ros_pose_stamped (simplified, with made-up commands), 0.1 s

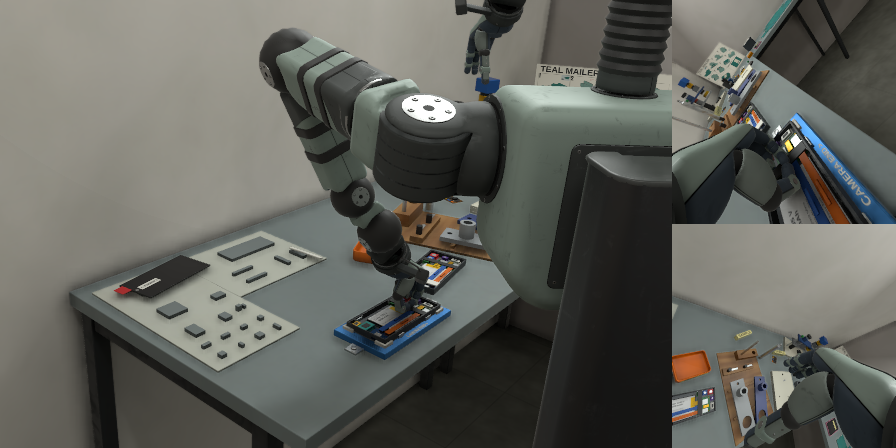R 561 11 402, 0 0 -100, 100 0 0, 81, tips 13 -10 103, 18 89 104, 3 90 105, -11 90 102. L 382 137 17, -2 1 -100, -75 66 2, 0, tips 15 -31 89, 17 -41 87, 6 -37 55, -8 -34 50. Base. Camera -673 388 618, 92 -10 -38, -9 -99 5
right_pose: {position: {x: 0.5612, y: 0.0112, z: 0.4024}, orientation: {x: 0.707, y: 0.707, z: -0.001, w: 0.000}}
right_gripper: {position: 0.0806}
right_thumb: {thumb_x: 0.0125, thumb_y: -0.0103, thumb_z: 0.1033}
right_index: {index_x: 0.0178, index_y: 0.0890, index_z: 0.1043}
right_middle: {middle_x: 0.0033, middle_y: 0.0896, middle_z: 0.1053}
right_ring: {ring_x: -0.0106, ring_y: 0.0899, ring_z: 0.1022}
left_pose: {position: {x: 0.3821, y: 0.1369, z: 0.0166}, orientation: {x: 0.410, y: -0.912, z: -0.009, w: 0.009}}
left_gripper: {position: 0.0000}
left_thumb: {thumb_x: 0.0145, thumb_y: -0.0314, thumb_z: 0.0887}
left_index: {index_x: 0.0169, index_y: -0.0413, index_z: 0.0866}
left_middle: {middle_x: 0.0056, middle_y: -0.0366, middle_z: 0.0551}
left_ring: {ring_x: -0.0084, ring_y: -0.0335, ring_z: 0.0500}
base: {forward: 0.0000, left: 0.0000, turn_left: 0.000}

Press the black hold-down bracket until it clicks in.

right_pose: {position: {x: 0.5617, y: 0.0117, z: 0.4025}, orientation: {x: 0.707, y: 0.707, z: -0.001, w: 0.000}}
left_pose: {position: {x: 0.3793, y: 0.1391, z: 0.0129}, orientation: {x: 0.408, y: -0.913, z: -0.015, w: 0.010}}
left_thumb: {thumb_x: 0.0155, thumb_y: -0.0344, thumb_z: 0.0877}
left_index: {index_x: 0.0169, index_y: -0.0423, index_z: 0.0896}
left_middle: {middle_x: 0.0056, middle_y: -0.0366, middle_z: 0.0561}
left_ring: {ring_x: -0.0084, ring_y: -0.0345, ring_z: 0.0500}
base: {forward: -0.0001, left: 0.0000, turn_left: 0.000}
